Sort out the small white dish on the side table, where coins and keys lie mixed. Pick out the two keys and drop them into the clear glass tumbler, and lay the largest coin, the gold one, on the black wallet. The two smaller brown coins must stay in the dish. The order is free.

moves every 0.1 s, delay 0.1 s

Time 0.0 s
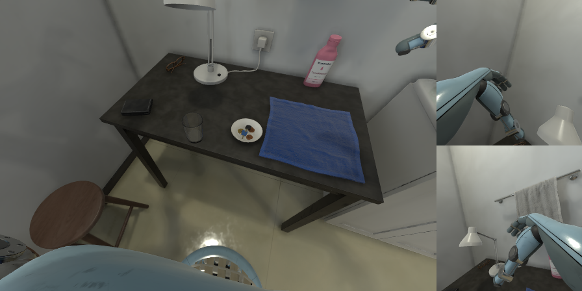C554 R564520325420553527507463593108t516523626i525655627m507655627r489656622l472656603e616570234 L444507354551548571561538430108t516477626i525345627m507345627r489344622l472344603e379532272

hold
Ri499500500m500498500
Ri497500500m499478502r500488503l500497502
Ri494500500m498444491r499453501l502470515
Ri493500500m500427472r500421478l507428508
Ri494500500m502439455r501424450l509412473
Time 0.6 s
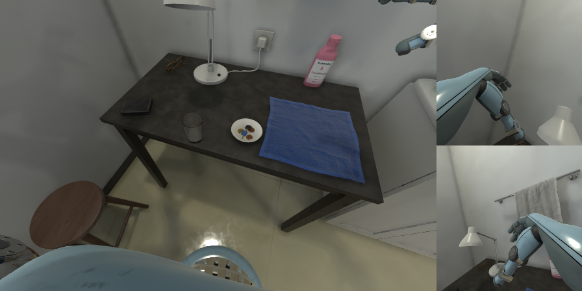C554 R564520325420553527507463593089t516523626i519655627m505601619r488609622l474623618e616570234 L444507354551548571561538430108t516477626i525345627m507345627r489344622l472344603e379532272

Rr501455452l505439449
Rr502485471l502476457
Rt500499500m500497494r501498494l501496480
Rr501499497l502499496
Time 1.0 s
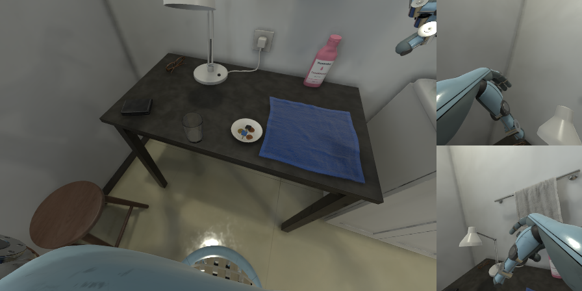C554 R564520325420553527507463593073t516523627i516655627m507570583r490564574l479561569e616570234 L444507354551548571561538430108t516477626i525345627m507345627r489344622l472344603e379532272

Rt500500499r500499497l502500497
Rt500501500l501500497
hold
Rl501500497
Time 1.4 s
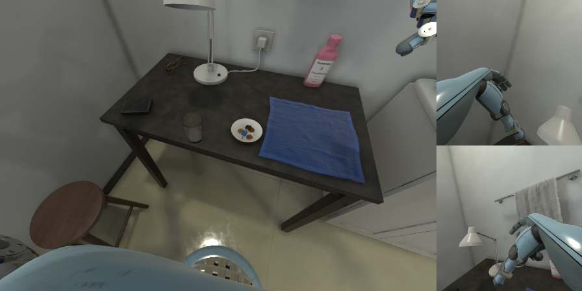C554 R564520325420553527507463593073t516523627i516655627m507569582r490563572l479560566e616570234 L444507354551548571561538430108t516477626i525345627m507345627r489344622l472344603e379532272

hold
hold
R499501500t500501500i500498500
R496507503500497498500t500508501i500488500
R492516507499494496500t500510502i500488500
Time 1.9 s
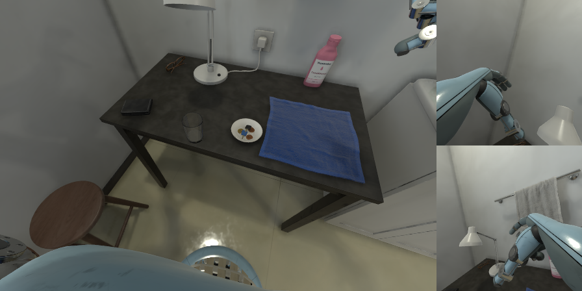C554 R564521326420554525504463593069t516525627i516652627m507569582r490563571l479560564e616571235 L444507354551548571561539430108t516477626i525345627m507345627r489344622l472344603e379532272

R486527512498491493500t500510500i500488500
R481536516498489491500t500511500i500488500
R479541518498487490500t500511499i500488500
R478542519498485490500t500508500i500488500
